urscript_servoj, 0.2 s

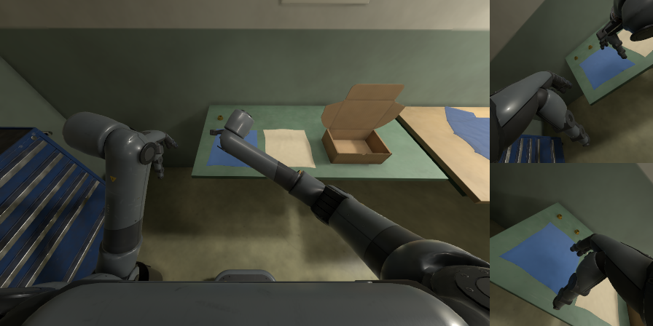R joints 43 11 -47 83 9 -80 58, 634 35 180, 2 1 -100, 100 0 2, 96, tips 17 -13 122, 29 106 123, 6 107 125, -18 107 121. L joints 6 18 -4 144 13 -110 19, 445 247 298, 1 0 -100, -100 0 -1, 96, tips 17 13 122, 29 -106 123, 6 -107 125, -18 -107 121. Torso joints 744. Base. Head 0 52. Camera 118 0 692, 62 0 -79, 0 -100 0
servoj([0.7585, 0.1941, -0.8234, 1.4526, 0.1492, -1.3989, 1.0054]) # right
rq_move(0) # right
set_thumb([0.017, -0.013, 0.122]) # right
set_index([0.029, 0.106, 0.123]) # right
set_middle([0.006, 0.107, 0.125]) # right
set_ring([-0.018, 0.107, 0.121]) # right
servoj([0.1079, 0.3183, -0.0769, 2.5086, 0.2279, -1.9196, 0.3375]) # left
rq_move(0) # left
set_thumb([0.017, 0.013, 0.122]) # left
set_index([0.029, -0.106, 0.123]) # left
set_middle([0.006, -0.107, 0.125]) # left
set_ring([-0.018, -0.107, 0.121]) # left
set_torso([0.744])
set_base([0.000, 0.000, 0.0000])
set_head([0.0006, 0.9086])

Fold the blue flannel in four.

servoj([0.7656, 0.1910, -0.8223, 1.4325, 0.1560, -1.3885, 1.0020]) # right
servoj([0.1157, 0.3189, -0.0778, 2.4927, 0.2293, -1.9154, 0.3375]) # left
set_base([0.035, 0.000, -0.0072])
